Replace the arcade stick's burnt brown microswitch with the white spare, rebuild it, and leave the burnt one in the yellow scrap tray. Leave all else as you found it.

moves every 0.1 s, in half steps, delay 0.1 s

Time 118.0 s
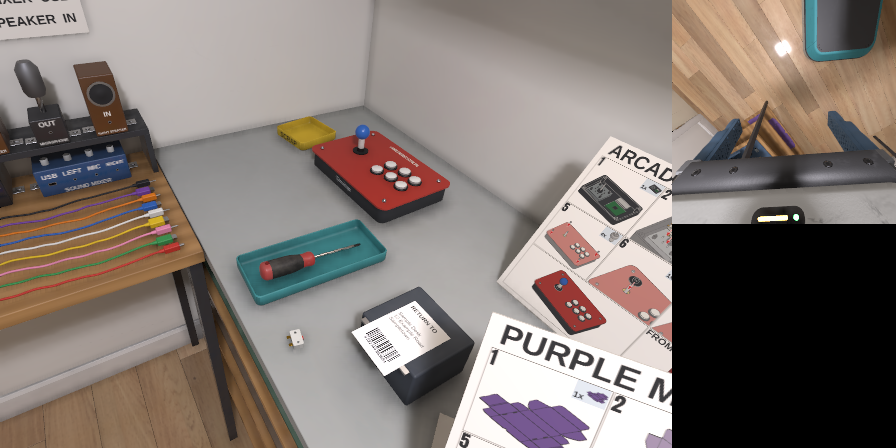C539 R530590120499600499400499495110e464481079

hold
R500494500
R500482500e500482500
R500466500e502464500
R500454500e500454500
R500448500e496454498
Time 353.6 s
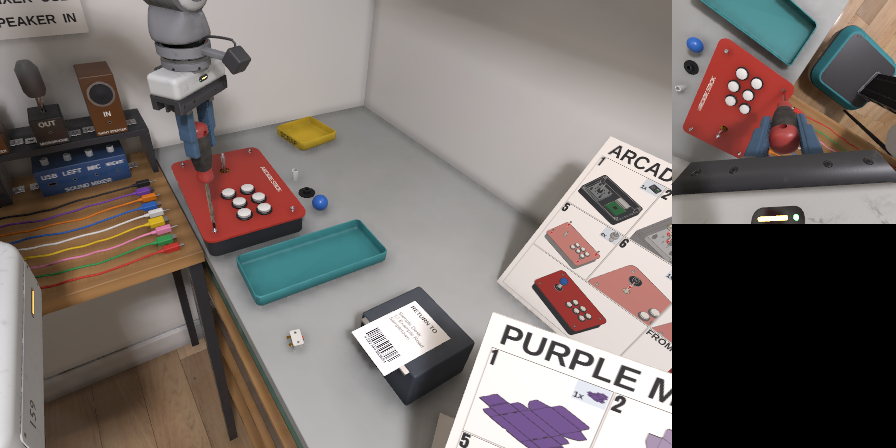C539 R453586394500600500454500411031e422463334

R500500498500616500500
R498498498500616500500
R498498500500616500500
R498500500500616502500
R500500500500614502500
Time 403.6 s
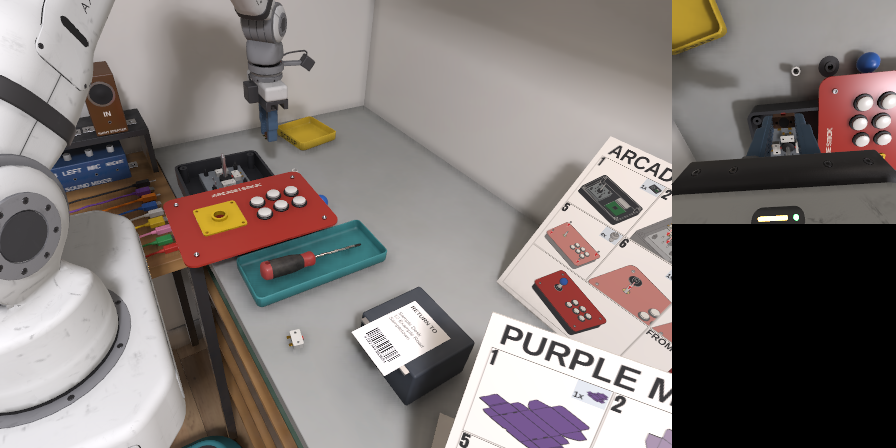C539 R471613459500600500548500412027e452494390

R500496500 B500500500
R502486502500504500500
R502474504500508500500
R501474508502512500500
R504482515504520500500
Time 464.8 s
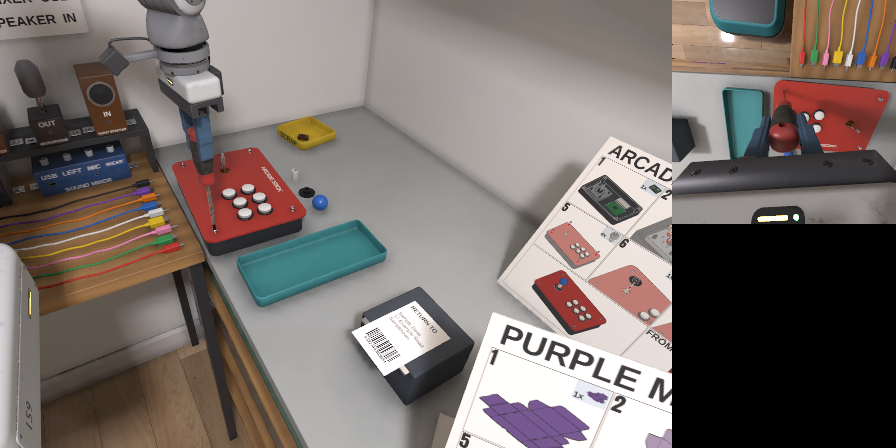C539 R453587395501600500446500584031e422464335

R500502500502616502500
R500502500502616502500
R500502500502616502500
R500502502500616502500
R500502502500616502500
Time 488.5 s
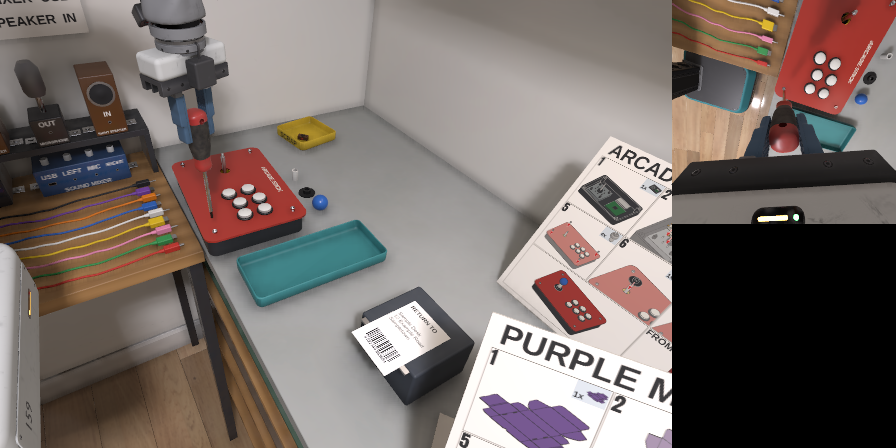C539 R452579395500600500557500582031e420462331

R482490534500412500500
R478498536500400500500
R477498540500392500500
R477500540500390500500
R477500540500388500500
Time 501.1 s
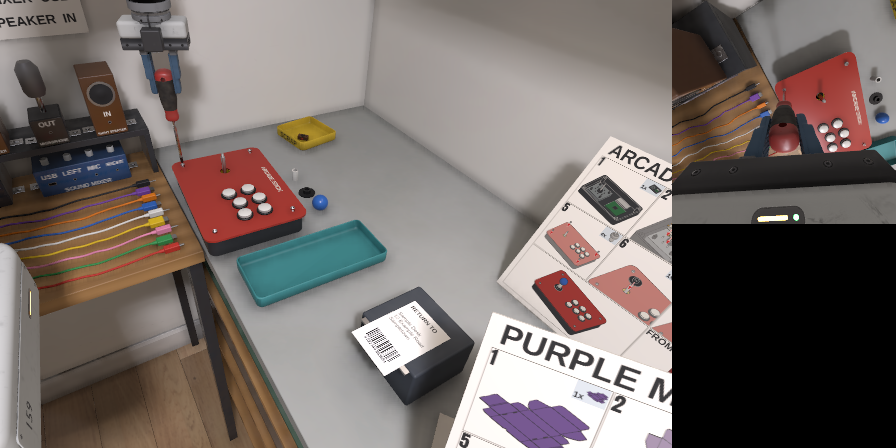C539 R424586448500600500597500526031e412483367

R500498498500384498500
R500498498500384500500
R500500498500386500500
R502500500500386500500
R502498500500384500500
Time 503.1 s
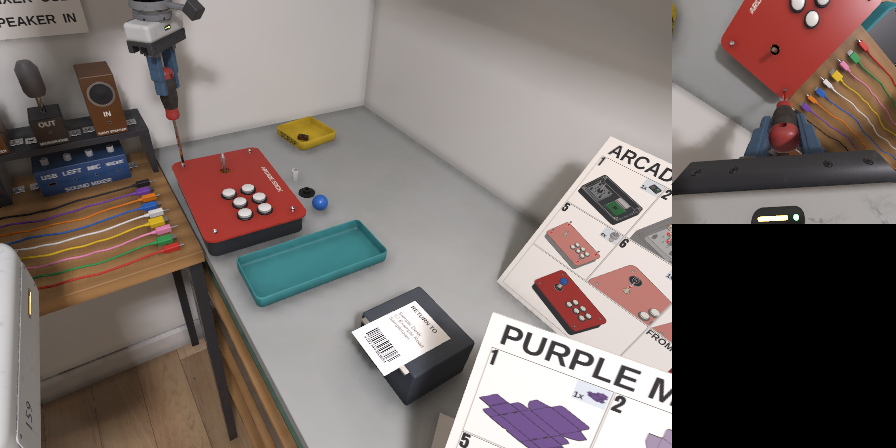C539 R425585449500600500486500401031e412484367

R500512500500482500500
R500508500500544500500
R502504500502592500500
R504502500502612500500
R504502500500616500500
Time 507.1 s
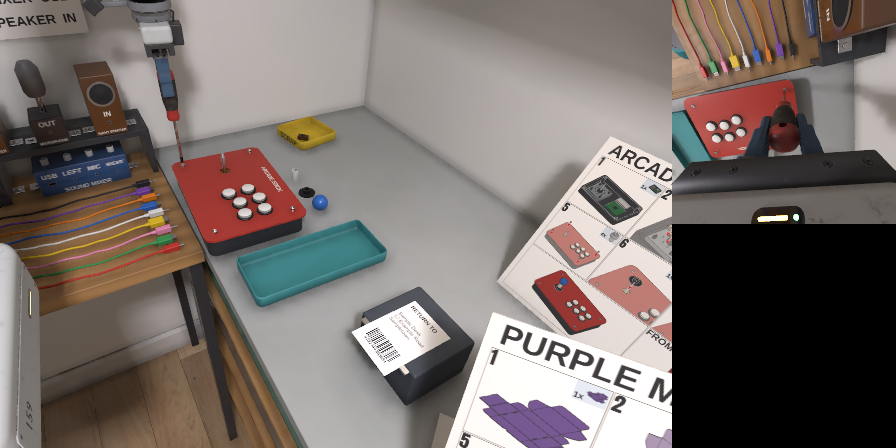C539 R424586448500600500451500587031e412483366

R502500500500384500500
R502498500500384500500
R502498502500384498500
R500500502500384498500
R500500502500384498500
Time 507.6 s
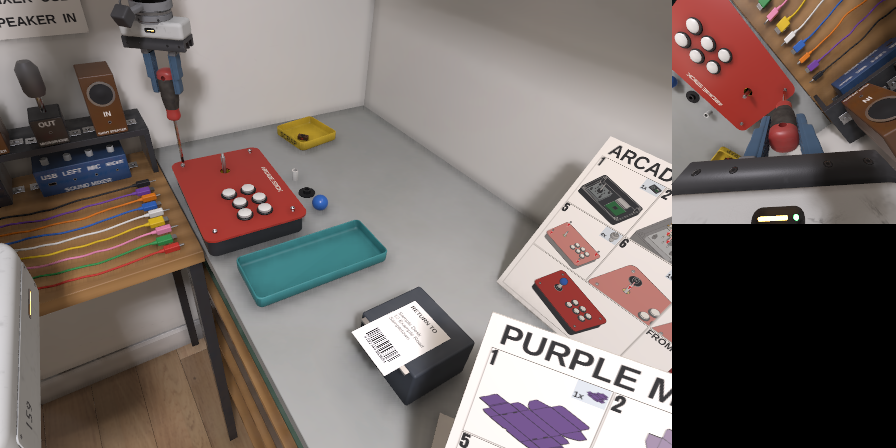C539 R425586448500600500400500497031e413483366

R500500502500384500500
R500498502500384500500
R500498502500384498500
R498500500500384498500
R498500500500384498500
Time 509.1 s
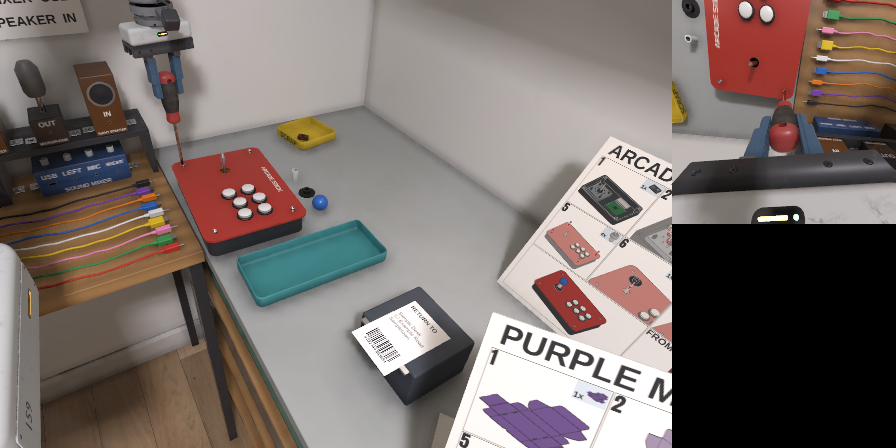C539 R425587448500600500419500441031e413484367

R502502498500616500500
R500502498500616500500
R500502498500616500500
R500502498500616500500
R500502500500616500500
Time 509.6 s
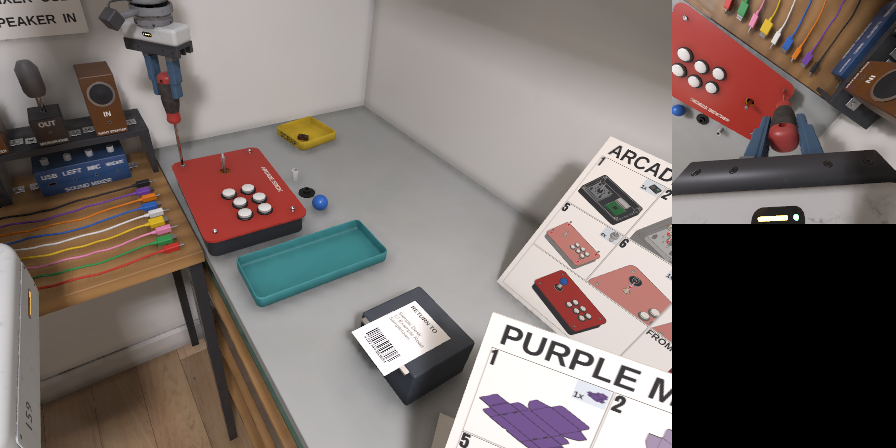C539 R425587448499600500410499543031e413484367

R498502500500616500500
R498502500500616500500
R498502500500616500500
R500502502500616500500
R500502502500616500500
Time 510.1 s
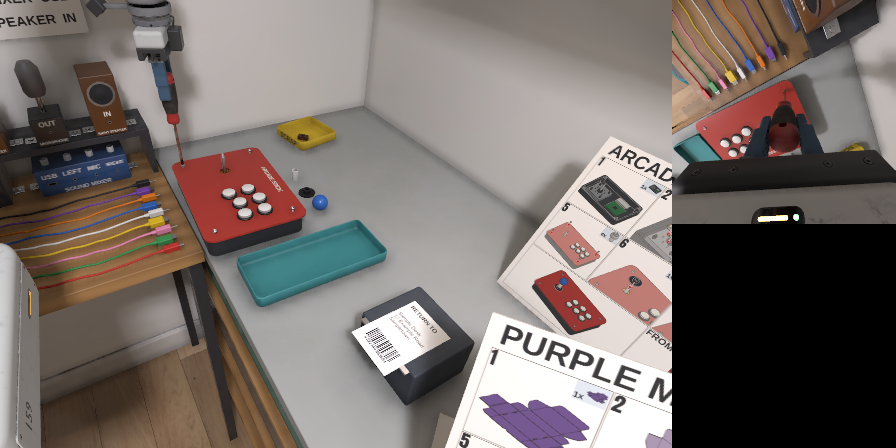C539 R424587448500600500496500600031e412484367

R500502502500616500500
R500502502500616500500
R500502502500616500500
R500502502500616500500
R500502502500608500500
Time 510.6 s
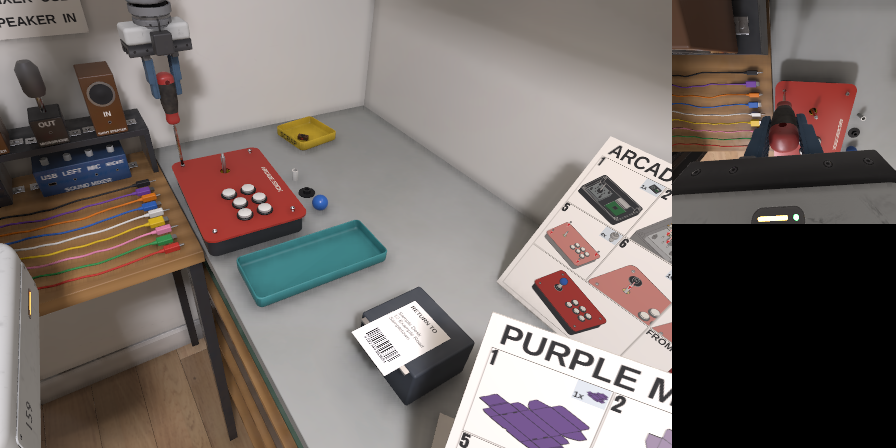C539 R424587448500600500581500559031e412484367

R500502502500568500500
hold
hold
hold
R500494500
R500488500500492500500
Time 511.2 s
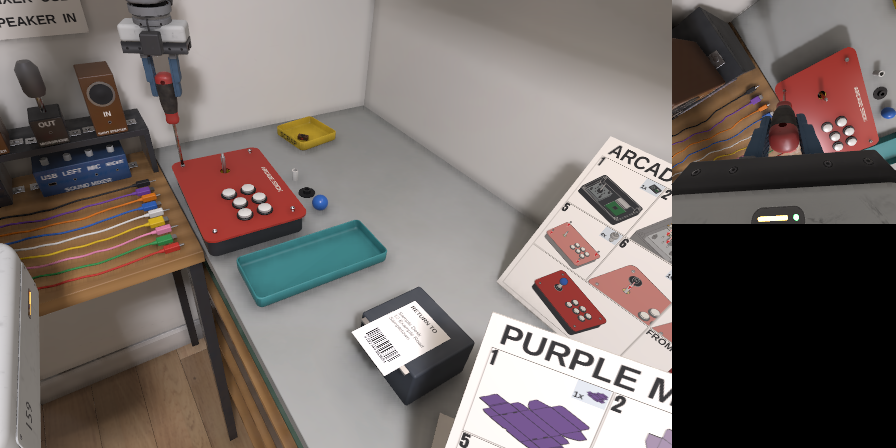C539 R424587448500600500599500511031e412484367

R500488498500452500500
R498494498500408498500
R500498498500388498500
R500498498500384500500
R500498498500384500500
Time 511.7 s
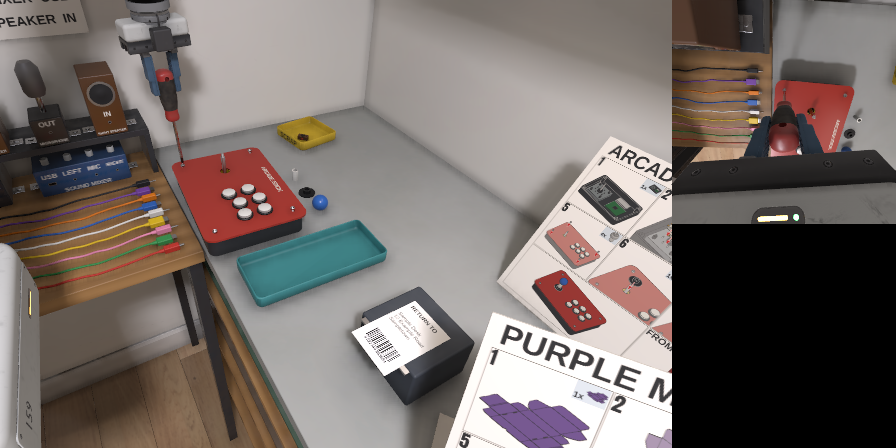C539 R424586448500600500571500571031e412483366

R500498498500384500500
R500500498500384500500
R502500498500384500500
R504498500500384500500
R502498500500384498500
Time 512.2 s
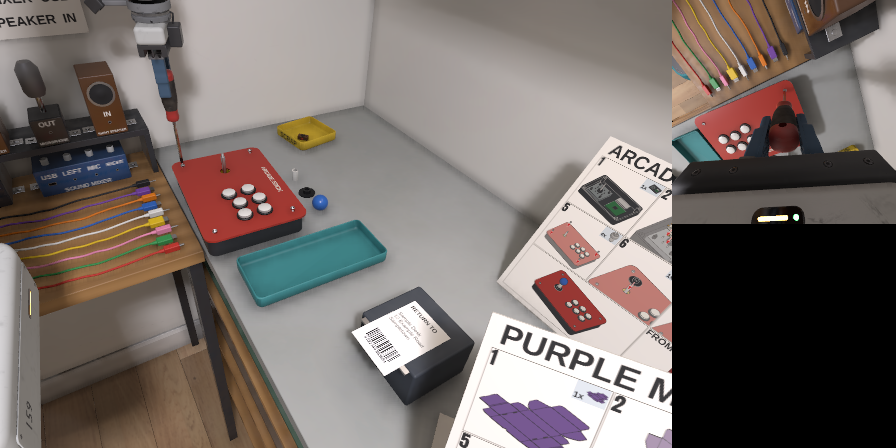C539 R424586448500600500481500598031e412483366

R502500500500384498500
R502500500500384498500
R502498500500386500500
R502498500500384500500
R502498502500384498500
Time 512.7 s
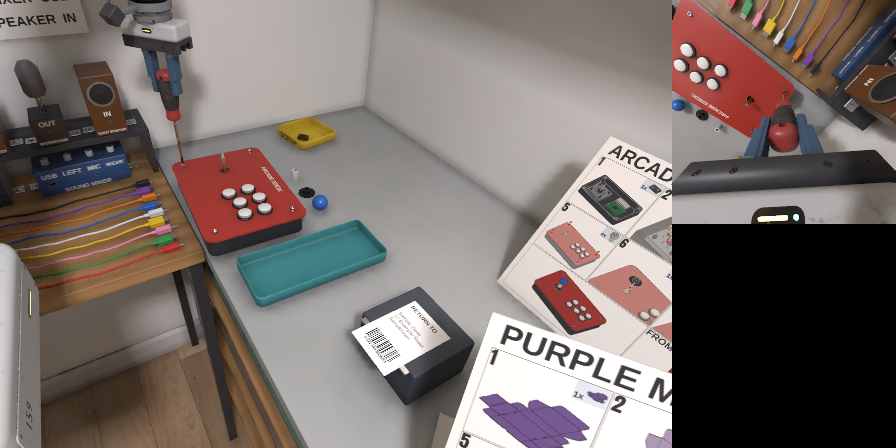C539 R425586448500600500402500519031e412483366

R500500502500384498500
R498500502500384498500
R500500502500384500500
R500498502500384500500
R500500502500384498500
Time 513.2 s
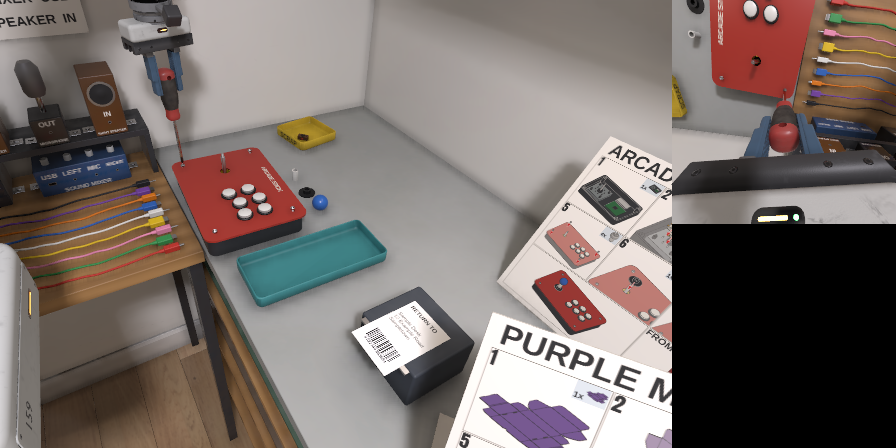C539 R425586449500600500437500422031e412484367

R498500500500384498500
R496500500500392500500
R498506500500432500500
R500512500500484500500
R502510500500544500500
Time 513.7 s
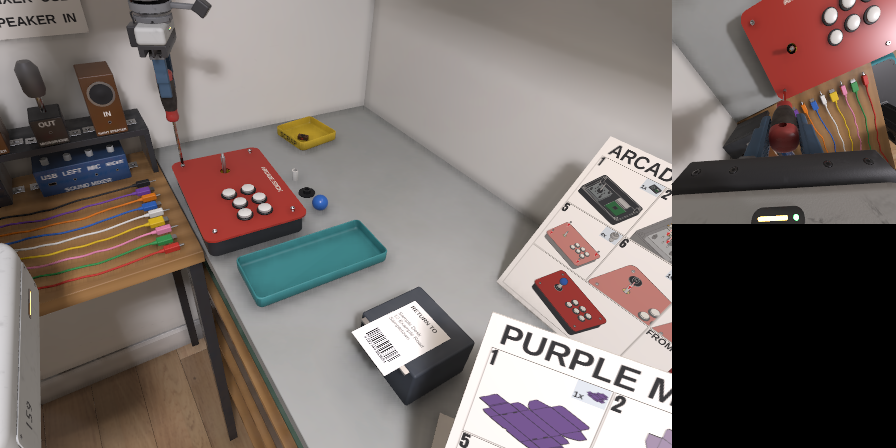C539 R425587449500600500516500401031e412484367

R502504500500590500500
R502502498500612500500
R502502498500616500500
R502502498500616500500
R502502498500616500500
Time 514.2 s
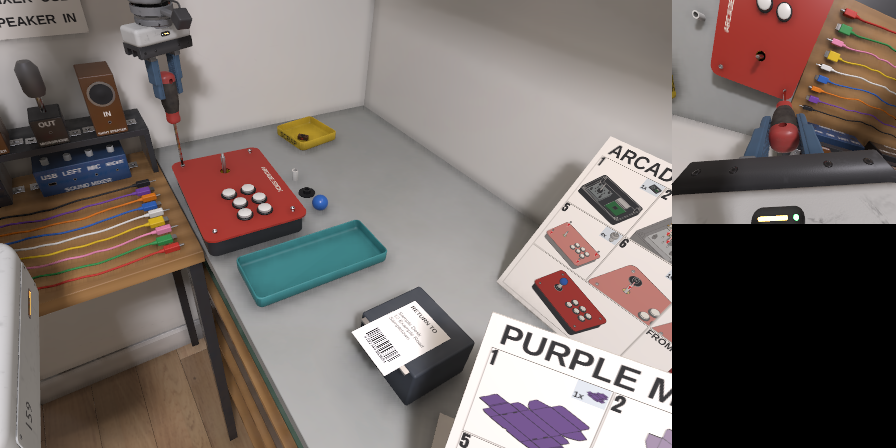C539 R425587448500600500434500425031e413484367

R502502498500616500500
R500502498500616500500
R500502498500616500500
R500502498500616500500
R500502498500616500500
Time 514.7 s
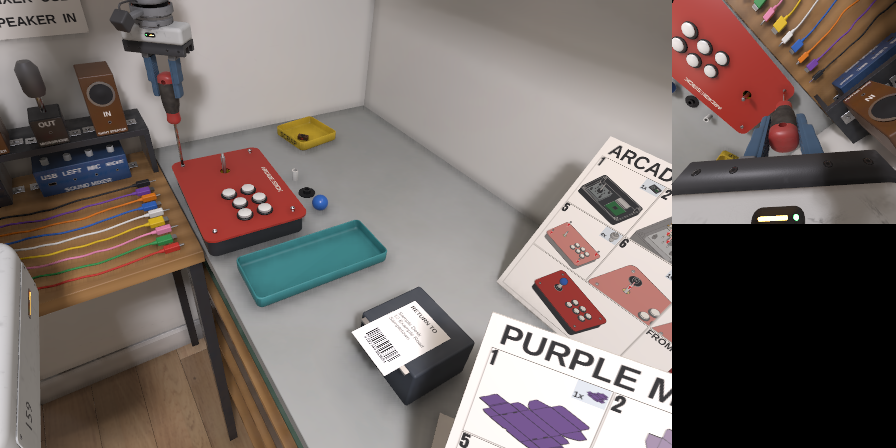C539 R425588448500600500403500523031e413484367

R498502500500616500500
R498502500500616500500
R498502500500616500500
R500502500500616500500
R500502500500616500500
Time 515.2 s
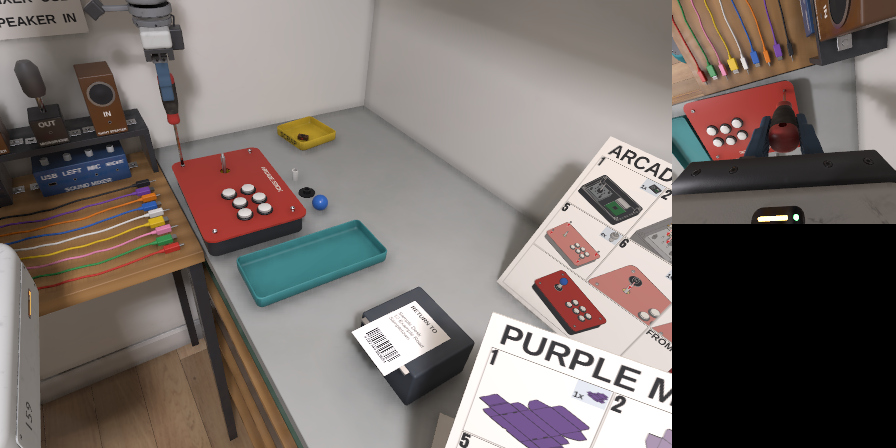C539 R424588448500600500474500597031e412484367

R500502502500616500500
R498502502500616500500
R500502502500616500500
R500502502500616500500
R500502502500616500500
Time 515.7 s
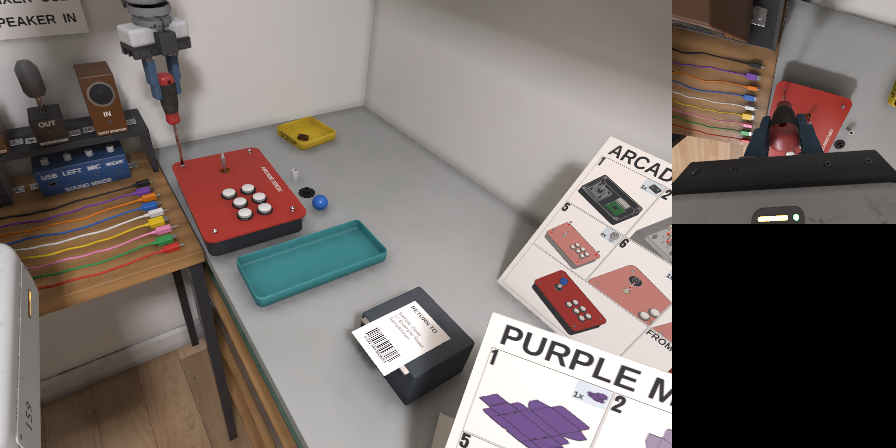C539 R424588448500600500574500568031e412484367

R500502502500608500500
R500502502500568500500
R500502500500524500500
hold
hold
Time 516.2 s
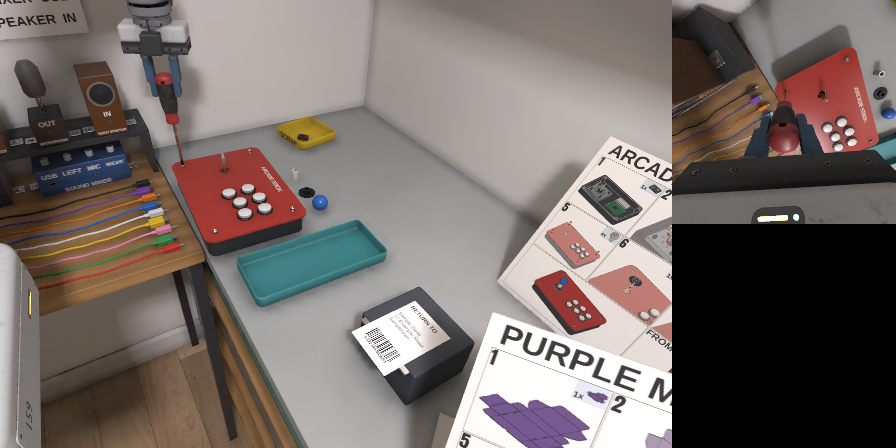C539 R424588448500600500599500511031e412484367

R500494500500500500500
R500488500500492500500
R500488500500450500500
R498494498500408498500
R500498498500388498500
R500498498500384500500
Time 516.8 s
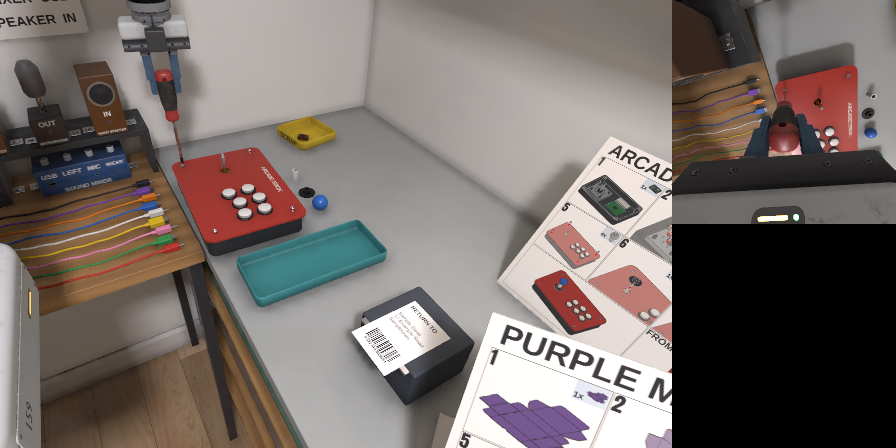C539 R424586448500600500589500545031e412484367

R500498498500384500500
R500500498500384500500
R502500498500384500500
R502498498500386500500
R502498498500386498500
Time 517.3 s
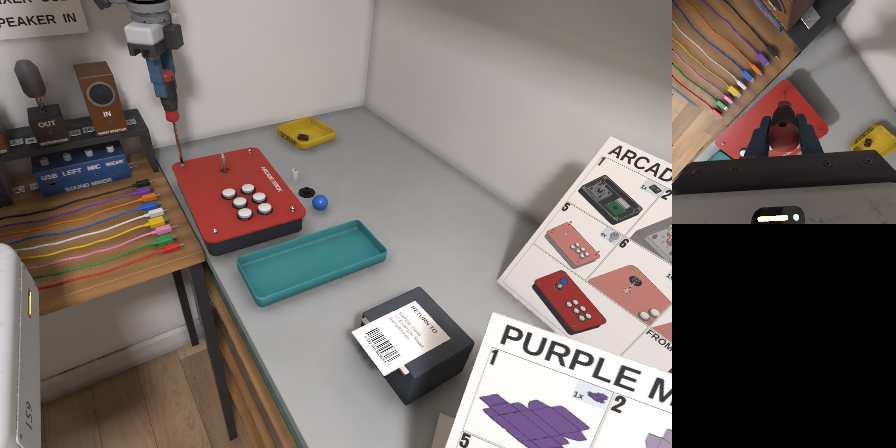C539 R424586448500600500502500600031e412483366

R502498500500384498500
R502500500500384500500
R502500500500384500500
R502500500500384498500
R502498502500384498500
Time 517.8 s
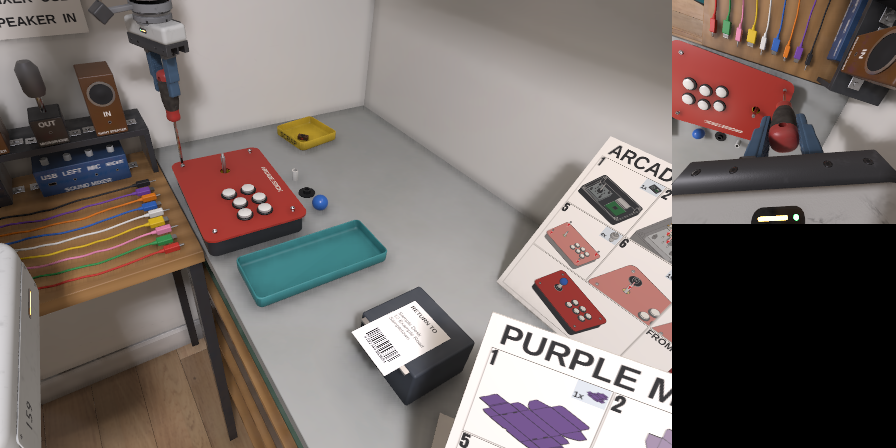C539 R425586448500600500413500550031e412483366

R500498502500384498500
R502500502500384500500
R500500502500384500500
R500498502500384498500
R498498502500384498500
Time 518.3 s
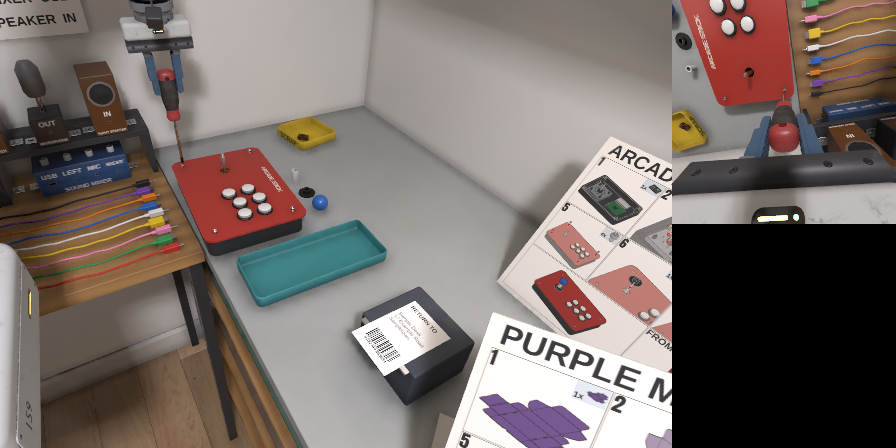C539 R425586448500600500416500446031e413484367

R498498500500384498500
R498500500500384500500
R498502502500392500500
R500506502500432500500
R500512500500482500500
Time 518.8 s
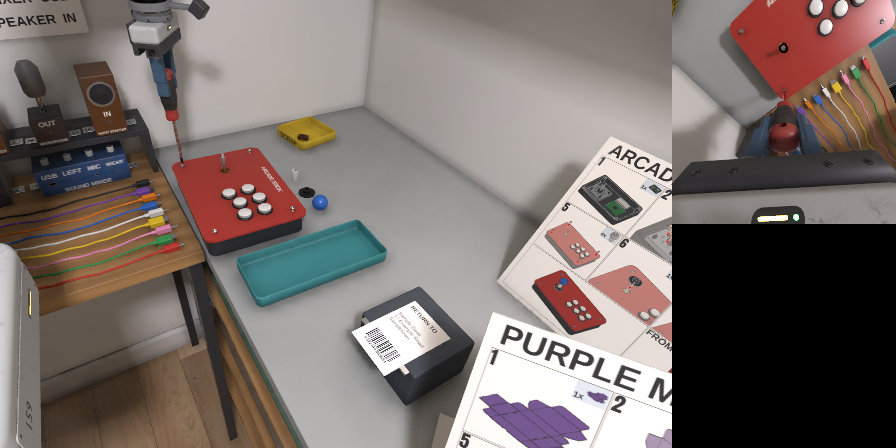C539 R425586449500600500506500400031e412484367

R500510498500544500500
R502504498500592500500
R502502498500612500500
R502502498500616500500
R502502498500616500500
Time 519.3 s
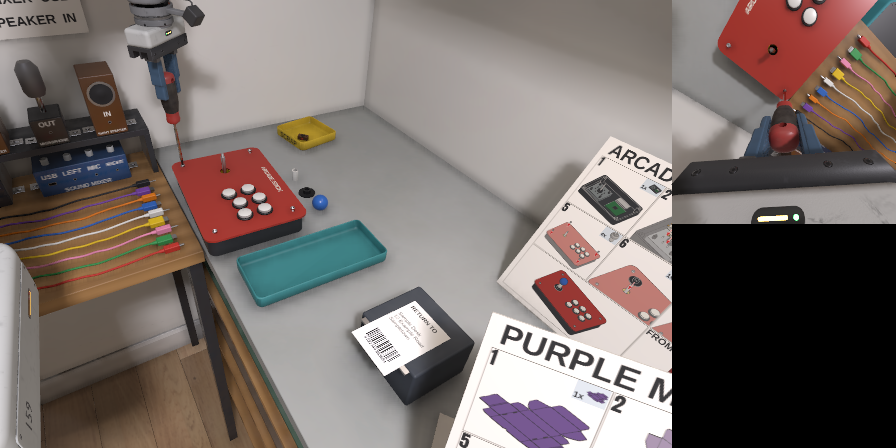C539 R425588449500600500472500404031e413484368

R502502498500616500500
R502502498500616500500
R500502498500616500500
R500502498500616500500
R500502498500616500500
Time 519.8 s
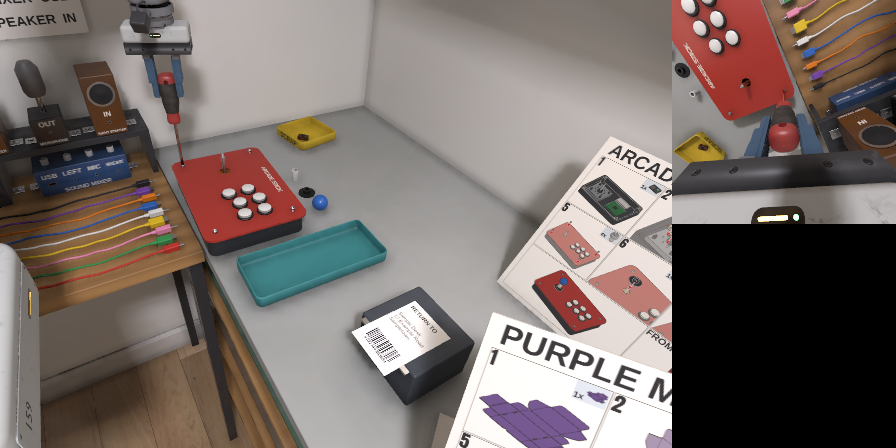C539 R425588448500600500400500491031e413484367

R500502498500616500500
R498502500500616500500
R498502500500616500500
R498502500500616500500
R500502500500616500500
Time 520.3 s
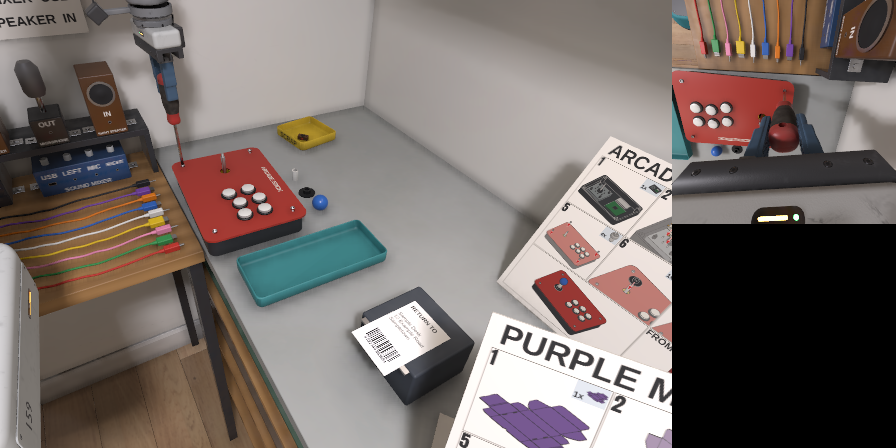C539 R424588448500600500445500584031e412484367

R500502502500616500500
R498502502500616500500
R498502502500616500500
R500502502500616500500
R500502502500616500500
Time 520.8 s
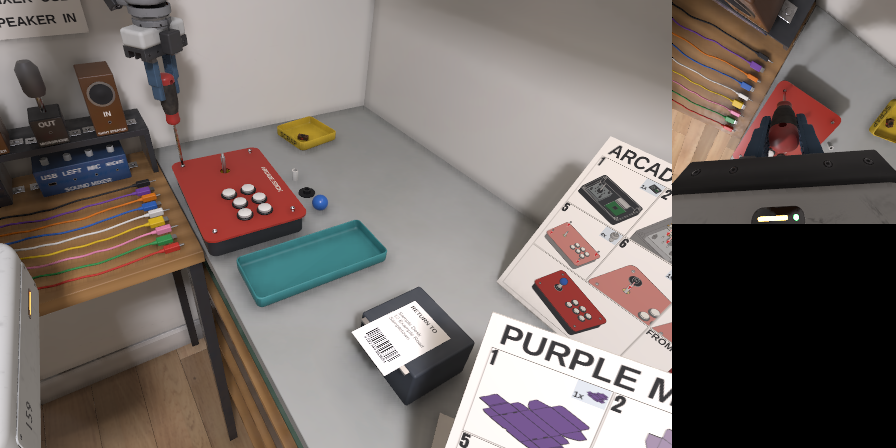C539 R424588448500600500548500588031e412484367

R500502502500616500500
R500502502500608500500
R500502502500568500500
hold
hold
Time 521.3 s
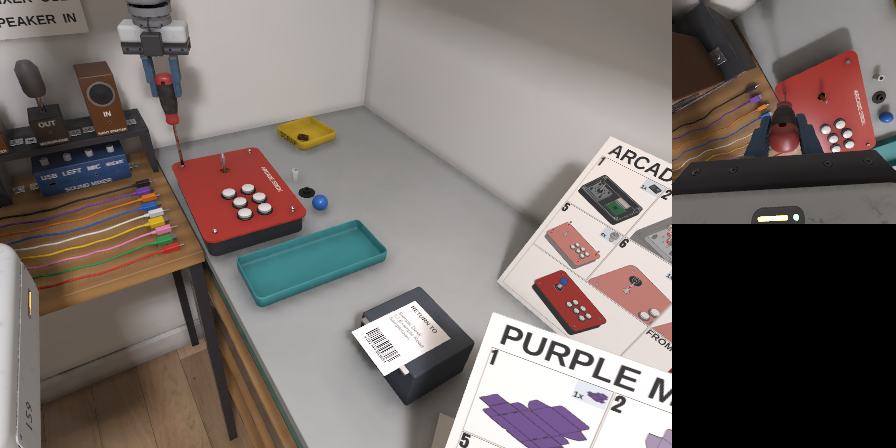C539 R424588448500600500599500515031e412484367

hold
R500494500
R500488500500492500500
R500488498500452500500
R500494498500408498500
R500498498500388498500
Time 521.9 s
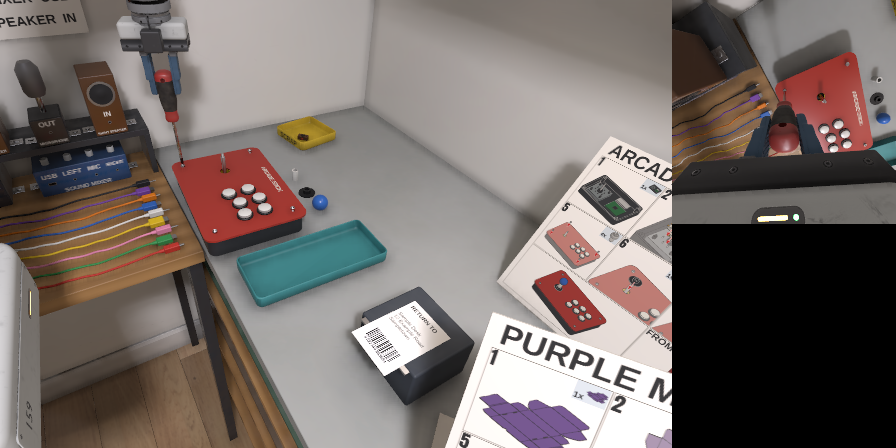C539 R424586448500600500597500526031e412484367

R500498498500384500500
R500498498500384500500
R500498498500384500500
R500500498500384500500
R502500498500384500500
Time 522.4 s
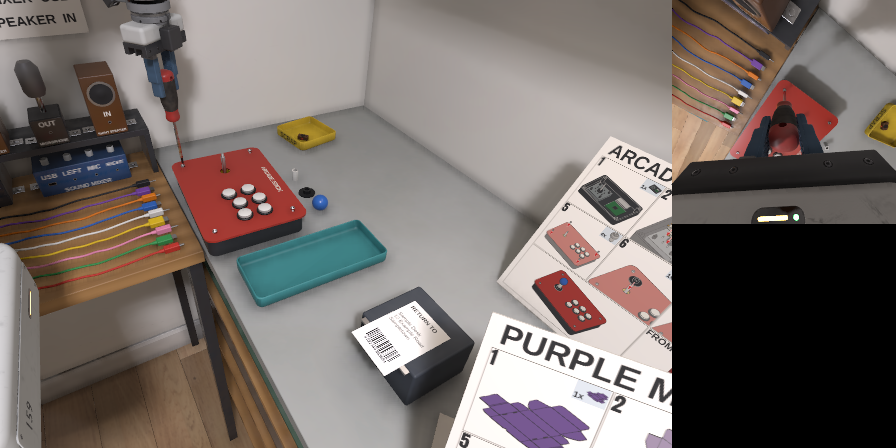C539 R424586448500600500524500597031e412483366

R504498498500384498500
R502498500500384498500
R502498500500384500500
R502500500500384500500
R502500500500384498500
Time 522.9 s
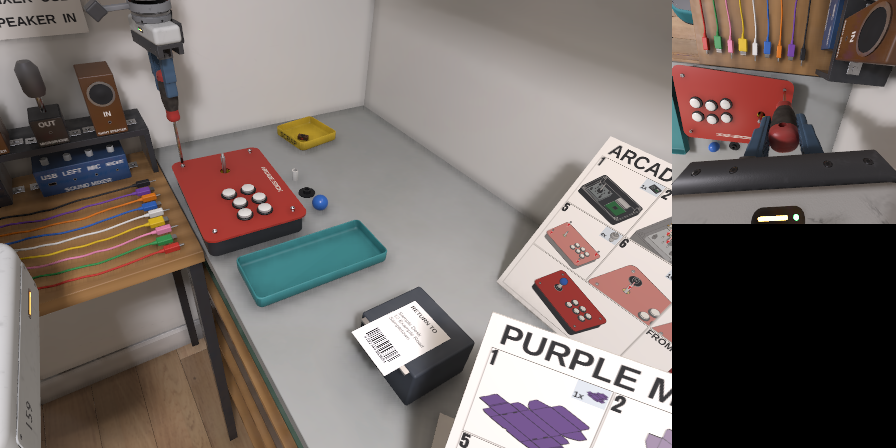C539 R424586448500600500425500567031e412483366

R502498502500384498500
R500498502500384498500
R502500502500384498500
R500500502500384500500
R500498502500386500500
